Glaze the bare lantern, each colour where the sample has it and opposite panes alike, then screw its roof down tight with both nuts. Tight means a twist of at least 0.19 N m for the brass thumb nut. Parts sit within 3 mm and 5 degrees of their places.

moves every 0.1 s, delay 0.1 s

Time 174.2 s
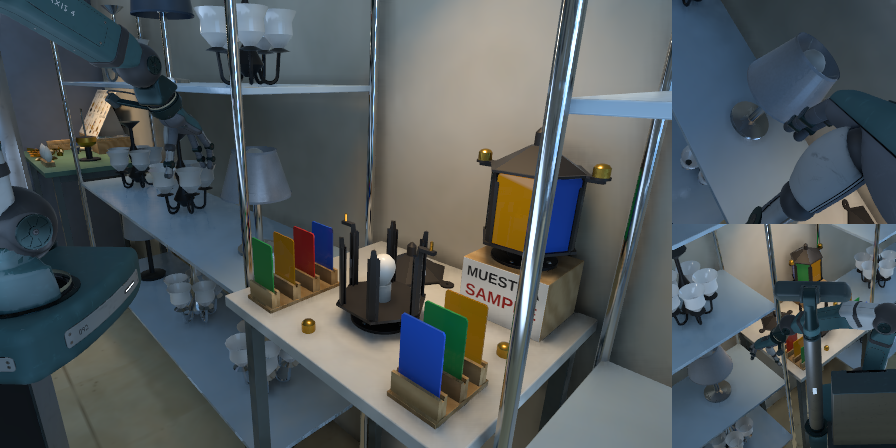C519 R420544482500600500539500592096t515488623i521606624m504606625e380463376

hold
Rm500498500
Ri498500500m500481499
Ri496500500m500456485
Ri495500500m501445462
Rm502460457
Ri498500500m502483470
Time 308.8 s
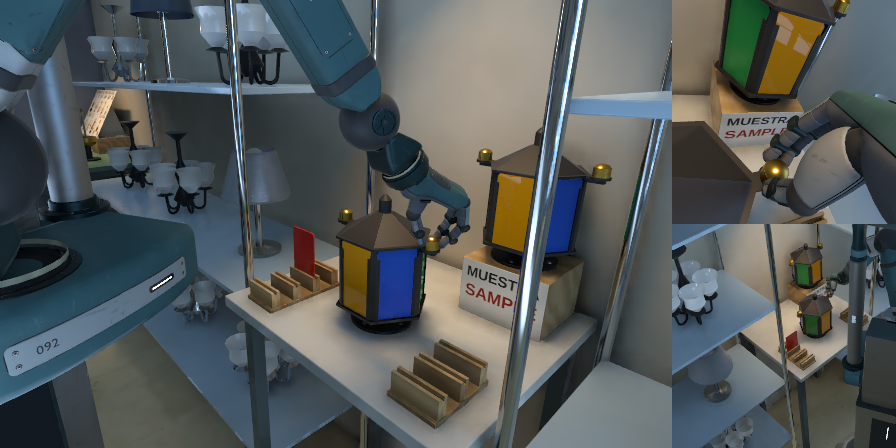C519 R539557409500594533600500502014t512530623i525557626m510561625e458442363

Rt500498500i501502500m501502500
R500500500499499500500t500496500i500504500m501504500
R500500501493491499500t501491500i500512499m500509499
R500499504484480498500t502492500i498514499m499509499
R500499505479472496500t503497501i498509500m497505500
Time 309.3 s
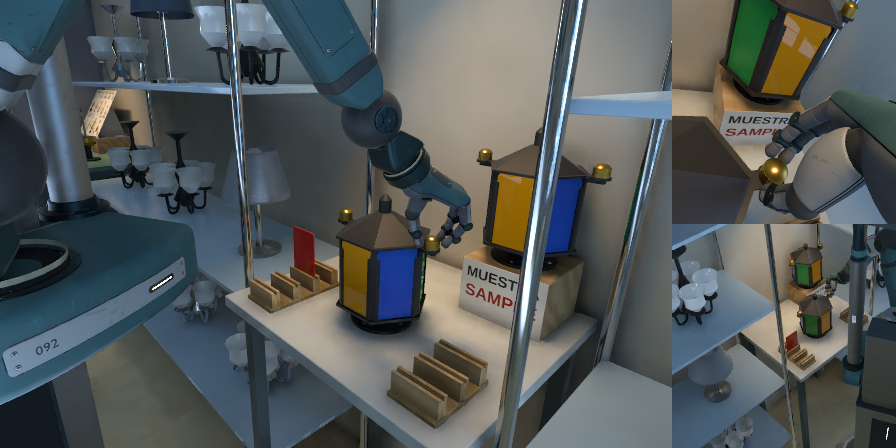C519 R538557409498596527599499510030t512523624i526566625m510569625e458442363

R499499505478468493500t502502501i498502500m497500500
R498499504479467490500t502506500i499495500m498495500
R497499504480467488500t501507500m499495500
R496500504482469486500i499495500m500495500
R496501503484472485500t500504500i500495500m500495500
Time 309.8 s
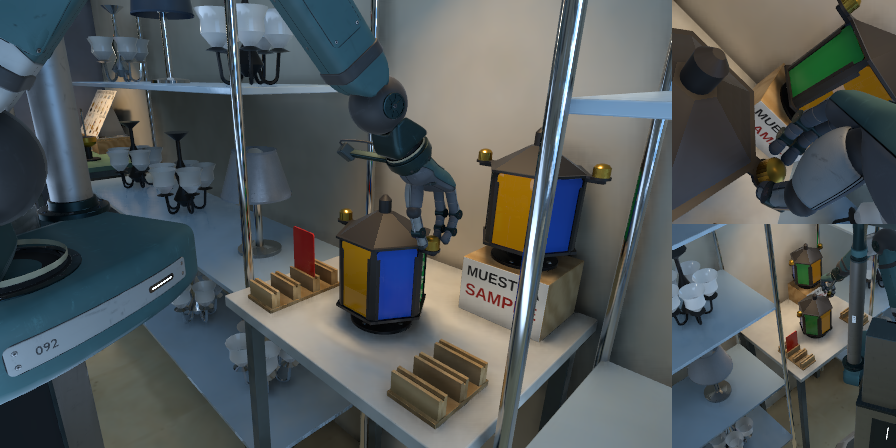C519 R538557410511599488577499564026t515526624i524568625m506567625e458443365

R496501502488479488500t500499500i500495500m500495500
R498501501494489493500i500495500m500495500
Ri500495500m500495500
R500500500500501501500t500499500i500495500m500501500
R500499499504507505500t501513497i499494498m499495497
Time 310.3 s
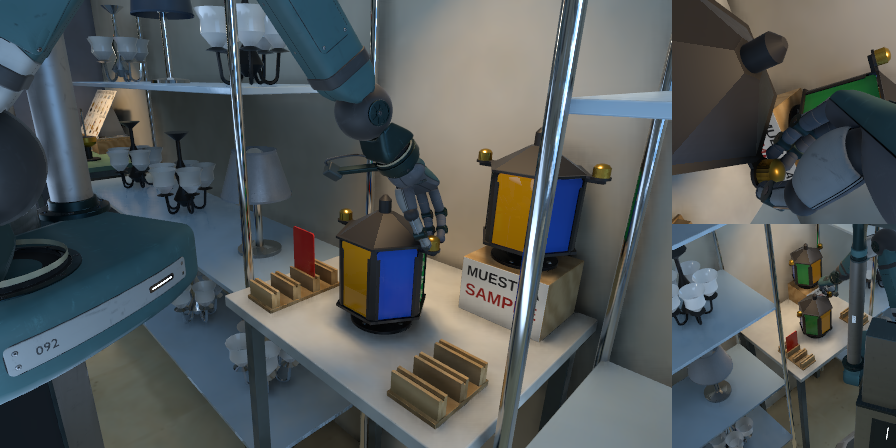C519 R538557410529593480558500581021t515526624i524561626m507561626e456442366

R502499498508515510500t502526491i498489495m499489494
R503499498512522512500t503528490i497488494m499487494
R503499498514525512500t503523492i497489495m500488495
R503498497515526511500t505527490i497487495m499486494
R503499496515526510500t507530488i498486494m499484493
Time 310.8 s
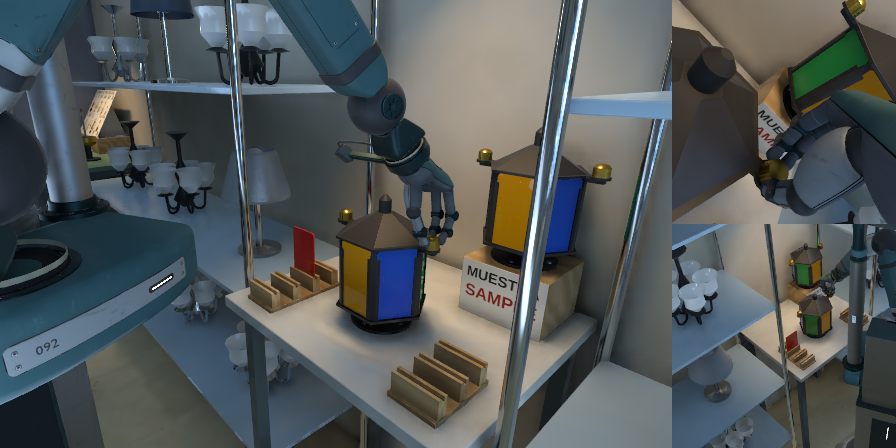C519 R538557410504600495584499554016t512529624i523558624m506561624e458443365

R502499495516526508500t508533486i498485494m499483492
R501499494517526506500
R501500494518526505500i497487495m499482492
R500500494519525504500t510532486
R499500495515519502500
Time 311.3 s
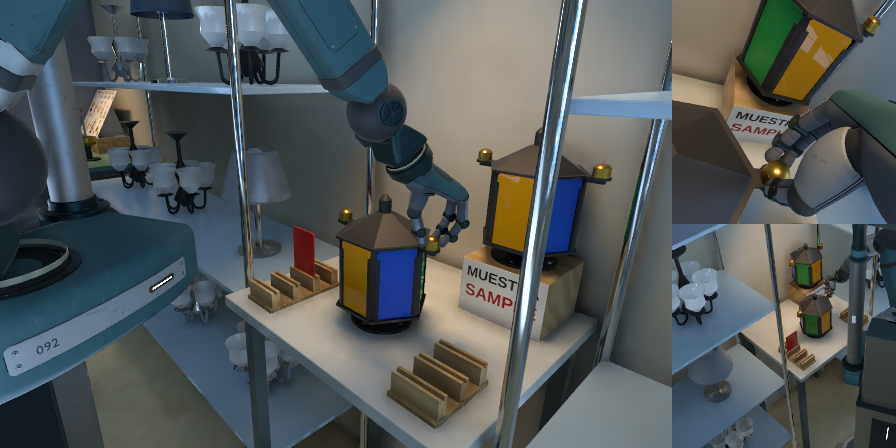C519 R538557410497597524599500514014t510530623i524557624m508562625e458443364

R499501496508509501500
Rt513532486m496480490
hold
hold
R500500498500501500500t507517495i498493497m505491496
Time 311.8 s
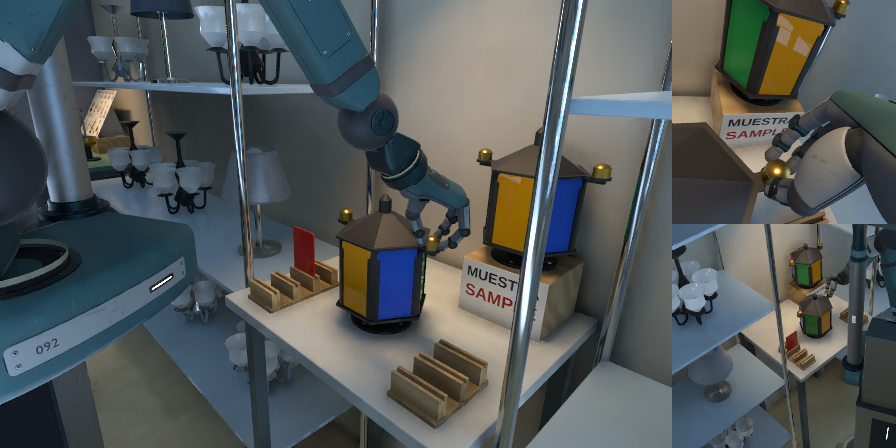C519 R538557410500594534600500502012t511531623i525558625m500559624e458442363

Rt498499500i499498499m505501500
R501499499499499500500t498497500i499500499m504505501
R500499502496496500500t497496500i499501499m501507501
R500499503488486499500t500493500i500508500m501511501
R500499504481475497500t503493500i500510500m502507500
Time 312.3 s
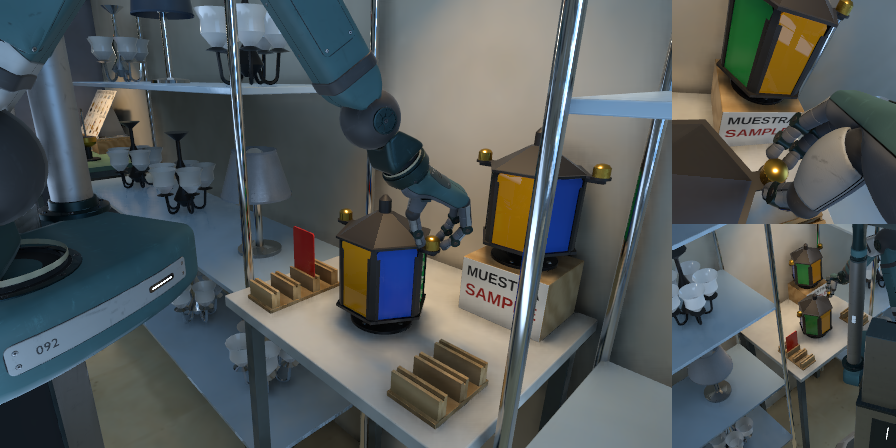C519 R538557409497596526599500510024t510526623i525563625m505567625e458442363

R499499505478469494500t504497501i499508500
R498500505478467492500t504505501i499497500m501496500
R497500504480467489500t502505501i499497501
R497500504481468487500t501505500i500496500m500496500
R496500503483471486500t501505500i500495500m500495500
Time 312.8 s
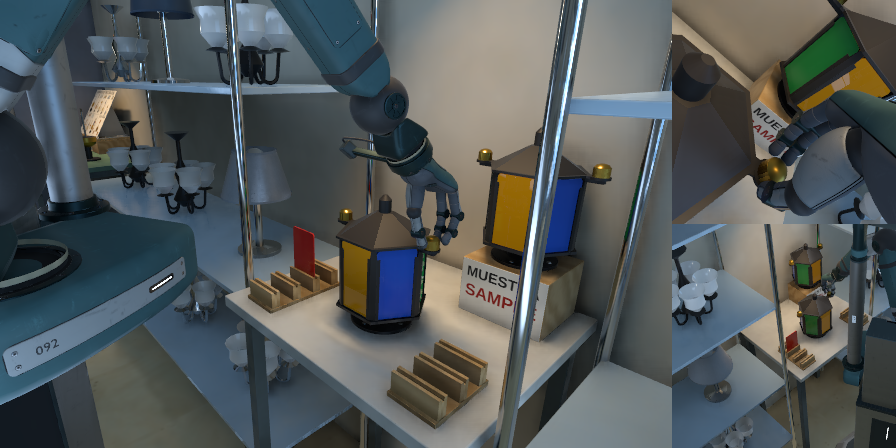C519 R538557410508599491580499560026t514526624i524567626m506567625e458443365

R496501502486475486500i500495500
R497501501491484490500t500499500i500495500m500495500
R499500501496493495500i500495500m500501500
R500500501500499499500t501513496i499494498m500495497
R500500500502503502500t502527491i498490496m499490495
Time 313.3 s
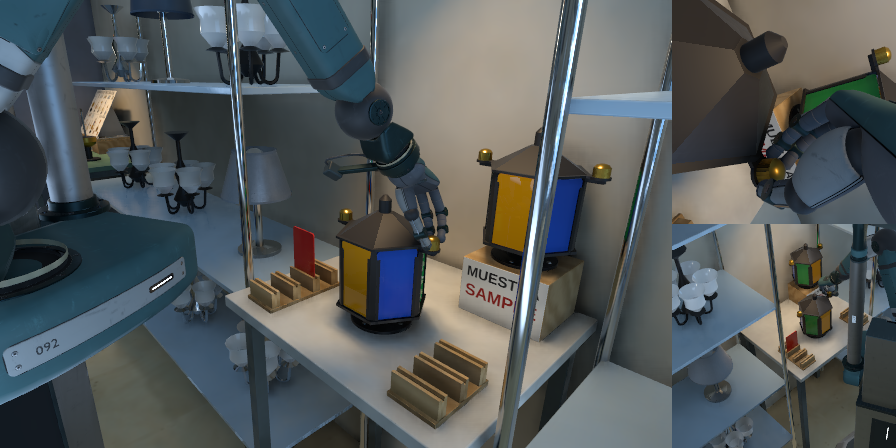C519 R538557410529593479558500582020t515527624i524561626m506563625e456442366

R501499499506511507500t502524492i498492496
R503498499510519512500t502523492
R504498498513524513500t504526490i498490496m500488495
R504498498514525512500t506529488i498488496m500487495
R504498497515526510500t508532486i497486495m500486494
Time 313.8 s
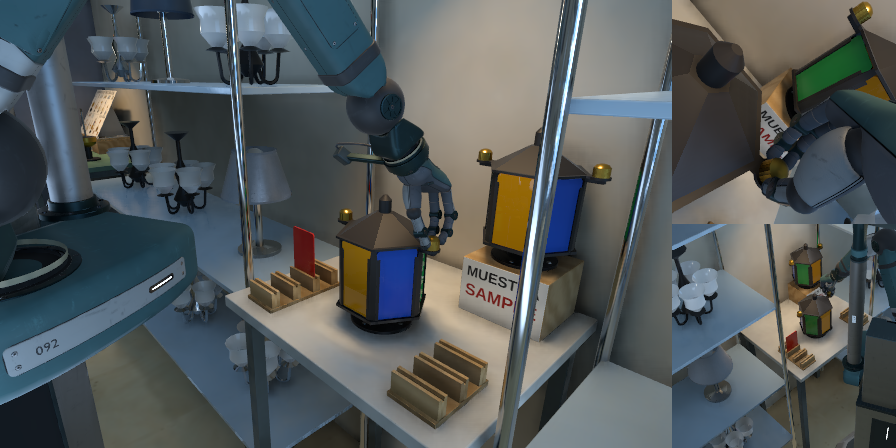C519 R538557410509599490579500562015t512531624i524560624m506562624e457443366

R503498496516526509500t510533485m499485493
R503499495517527507500
R502499494518527506500t513533485m500484493
R502499494519525504500
R501500494518523503500t515532486i497485494
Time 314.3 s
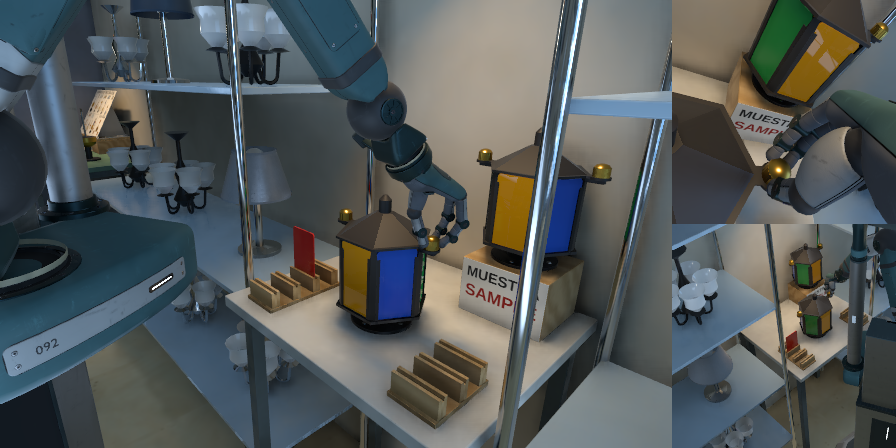C519 R538557410496598520598500519014t508533623i524560625m506563624e458443364

R500500496512515502500
Rt517531486i497484493m498482492
R501500498
Rt519532486
hold
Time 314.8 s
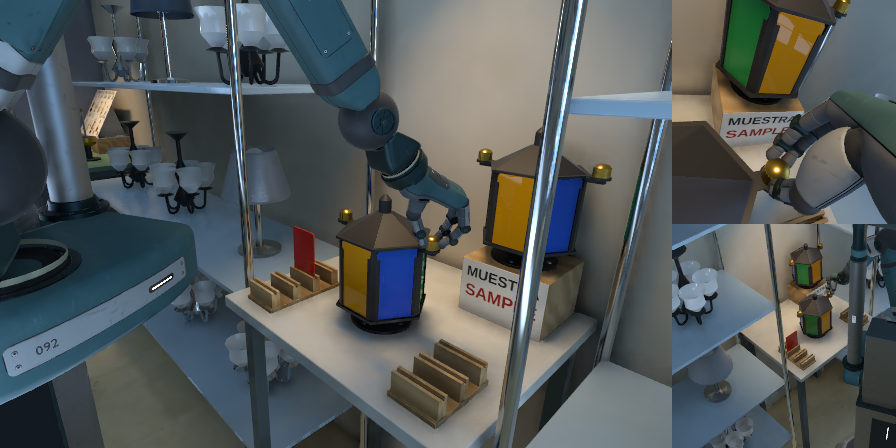C519 R538557410499594534600500502013t507533622i524560625m507563625e458442363

Rt520532486
Rt511517495i498492497m499491497
R501500499501501500500t499500500i500499500m500500501
Rt499498500i500502500m500502500
R500500499499499500500t500497500i500504500m500504500
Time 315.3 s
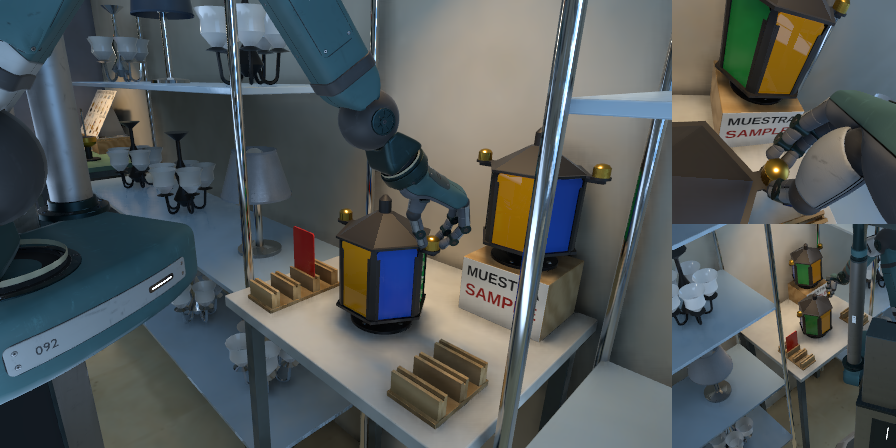C519 R538557410499594534600500502016t506531623i524561626m506564625e458442363

R500500501493492499500t503492500i500509499m500509499
R501499503484480497500t506491501i500510500m500507500
R500499504479472495500t506495501i500506500m500502500
R499499505478469493500t505499501i500501500
R498500505479468491500t504506501i500495500m500496501
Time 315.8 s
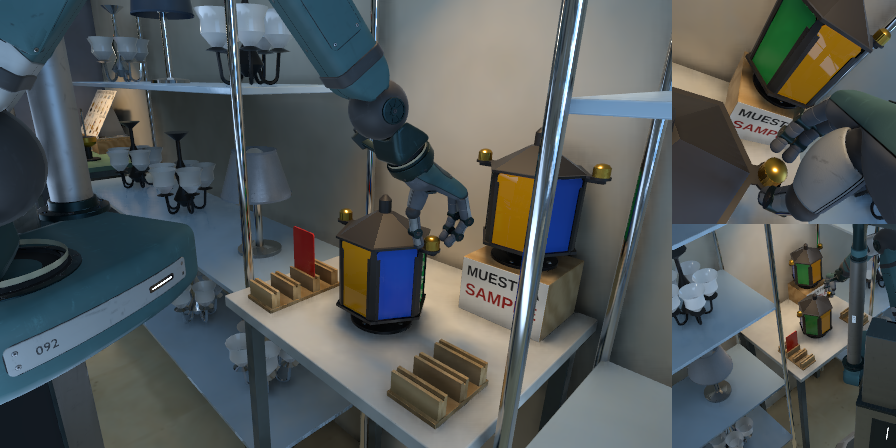C519 R538557410498600510595499533034t512523624i524571625m506571625e458443364

R497500504480467489500m500496500
R496500503482469486500t501505500i500495500m500495500
R496500503484472485500t500505500i500495500m500495500
R496501502488479488500t500500499i500495500m500495500
R498501501494489493500t500499500i500495500m500495500
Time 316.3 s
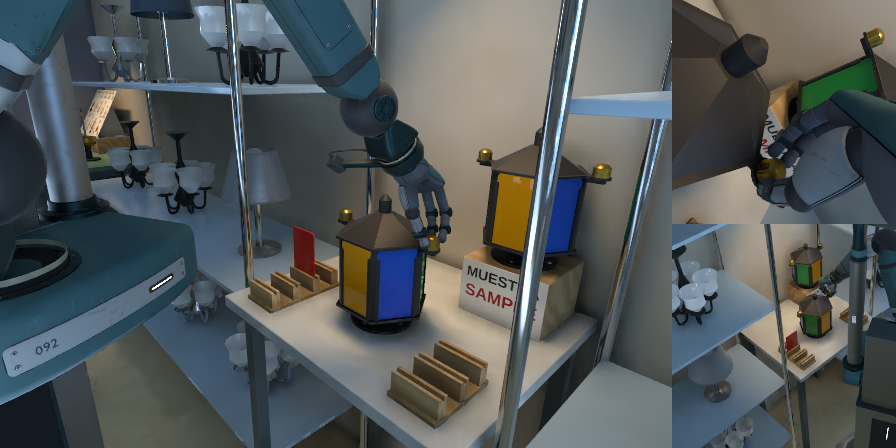C519 R538557410524595481563500578021t515528625i524564625m506564625e457442366

Ri500495500m500499500
R500500500500500500500i500495500m500501500
R501499499503506504500t500513496i499495498m500494497
R502499499508516510500t502525492i498490496m499488495
R503499498512522513500t502522493m499489496
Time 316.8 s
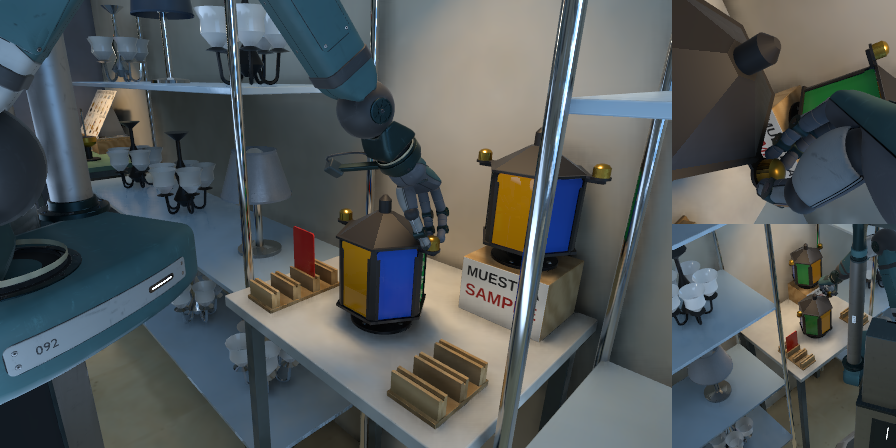C519 R538557410524595481563500578017t516529624i524560626m507562625e456442366

R503499497514525513500t503524492i497489496m499488495
R503499497515526511500t504525491m499487495
R503499496515526510500t507529488i497489495m499485493
R502499495516526508500t509532486i498487494m500483492
R502499494517526506500t511533486
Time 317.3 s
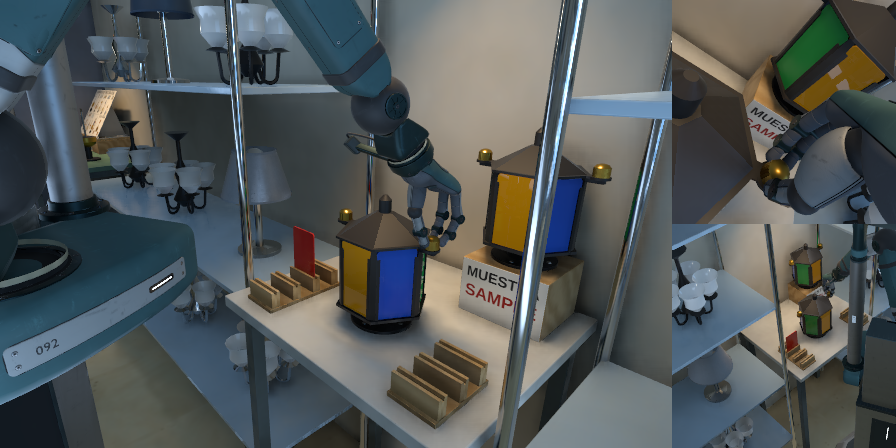C519 R538557410498600503591500541014t510531623i523557625m505562625e458443365

R501499494518526505500i497487494m499482491
R501500494519525504500t514531486m498481491
R501500494515519502500
R501500495508509501500t518530487i496486494m499480491
hold
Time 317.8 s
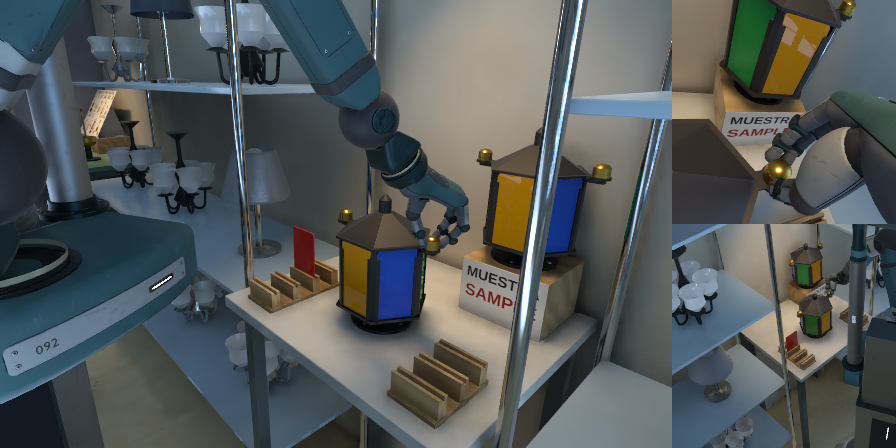C519 R538557410499594533600500503013t507533622i525558625m508564625e458442363

R501499497501501500500
Rt519530486i497484492
R501499498t511516495i498492497m500489496
R500498499500500500500t499500500i499500500m501500500
R500497500t500498500i499503500m500502500
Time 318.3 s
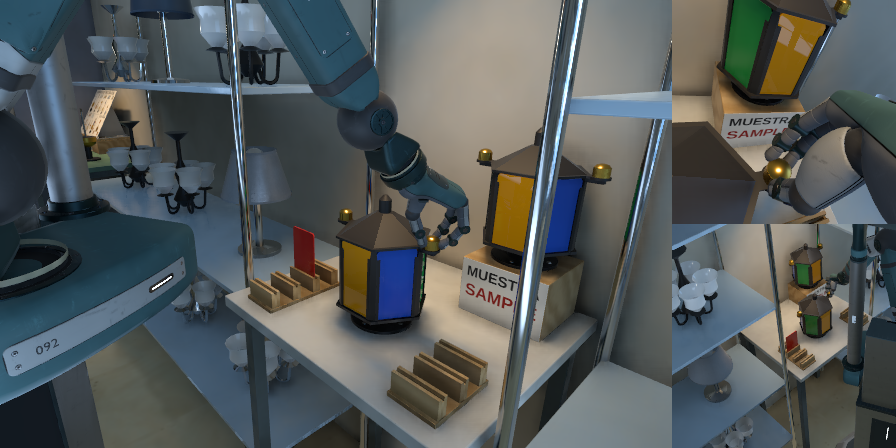C519 R538557410499594534600500502014t507533622i525559625m505564625e457442363

Rt501496500i500504500m500504500
R500498499t504490501i500511500m500510500
R500498500t507476501i501525499m501521500
R500494500t506481501i500521500m501516500
R500485500t505489501i499512500
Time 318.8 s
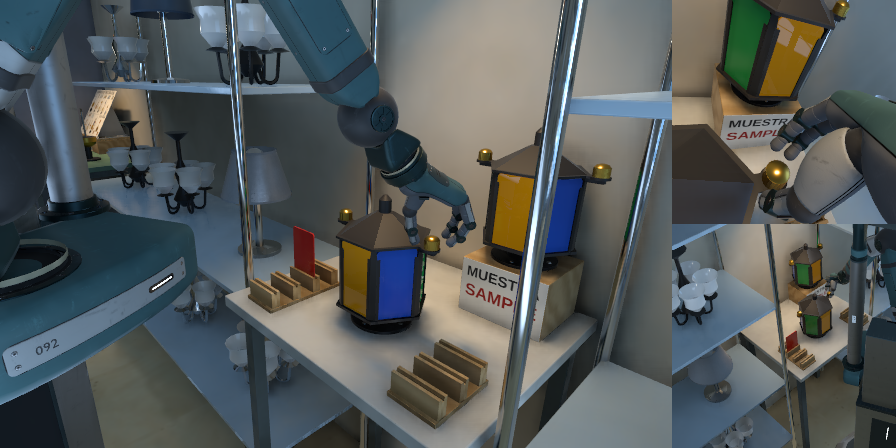C519 R538556410499594534600500502049t511515624i525578625m506580626e457442363

R498479498498498500500i499502500
R495477496496496499500
R490476493493492498500t501500500
R484473488488486497500
R479472485484482497500m500499500
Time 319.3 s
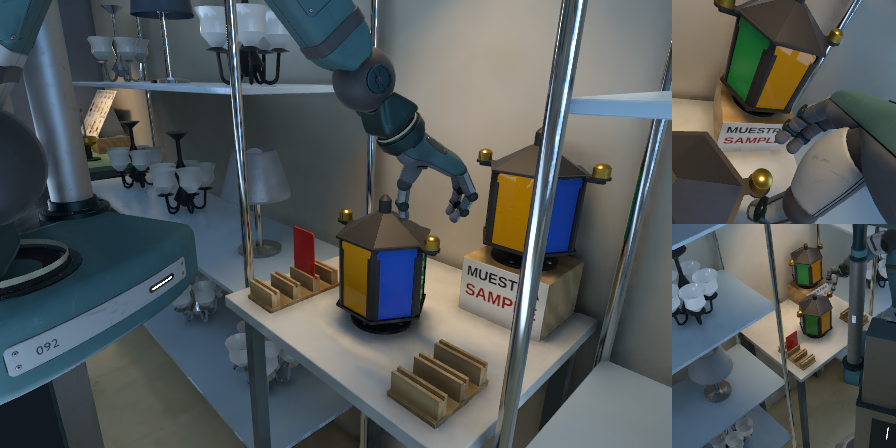C519 R535545408499596526599498511060t515509625i524584625m506585626e449438359

R477472484484480497500
R480476486486482497500
R485482489489486498500
R491489494493491499500
hold
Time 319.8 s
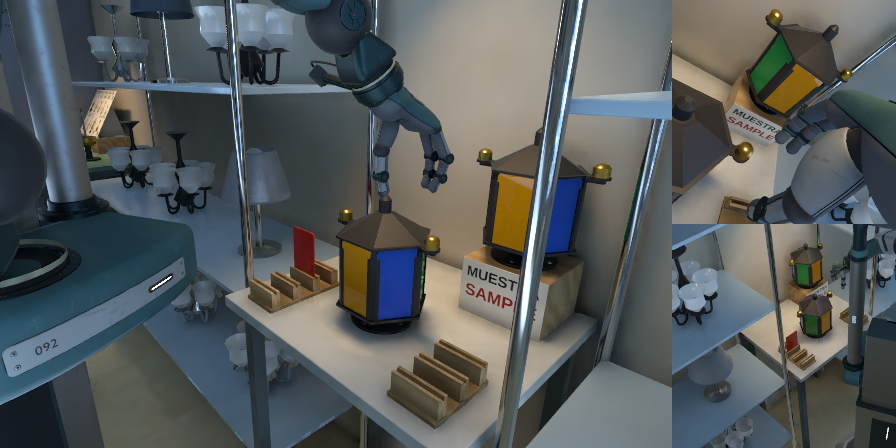C519 R525532399500600502591499541060t515509624i524584625m506584626e434432352

R499499500
hold
hold
hold
hold
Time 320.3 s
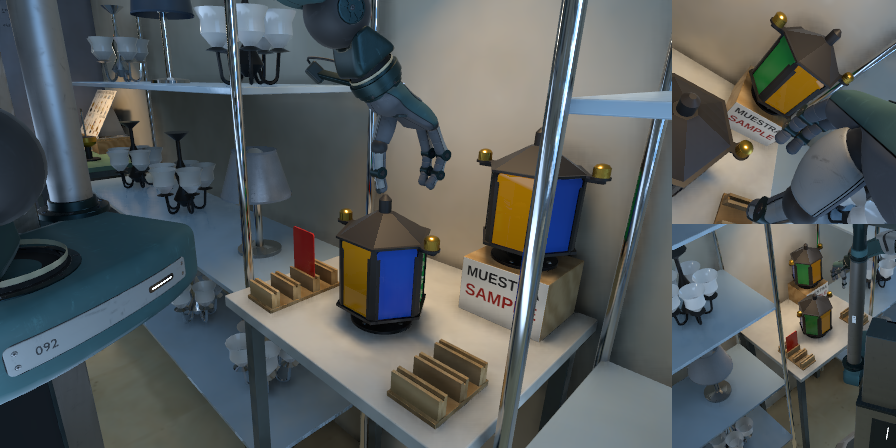C519 R525532399500600500591499542060t515509624i524584625m506584626e432432351

hold
hold
hold
hold
hold
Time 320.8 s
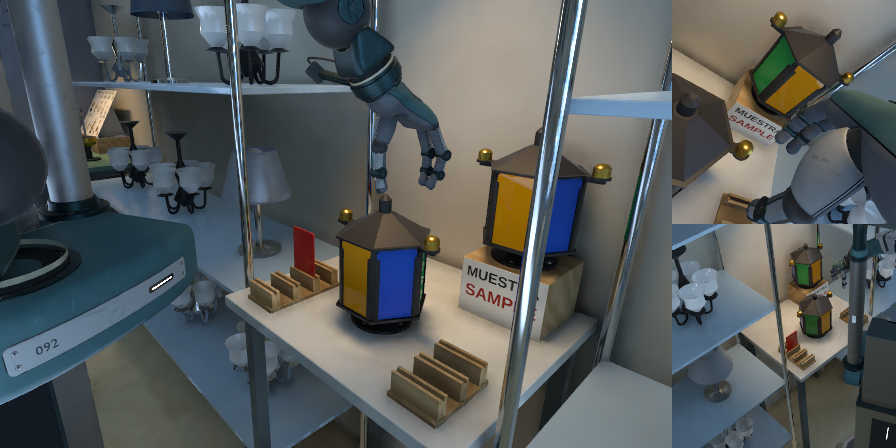C519 R525532399500600500591499542060t515509624i524584625m506584626e432432351

done
